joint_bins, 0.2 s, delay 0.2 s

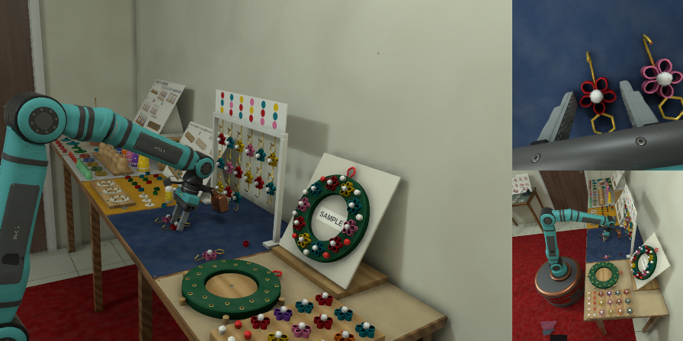R joints -11 9 106 5 84 13, 631 136 16, -35 2 -94, 6 100 0, 56. Base. Camera 91 -1139 601, 54 80 -26, 84 -54 6

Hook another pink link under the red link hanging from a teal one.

128 128 128 128 128 128 50 128 128 128
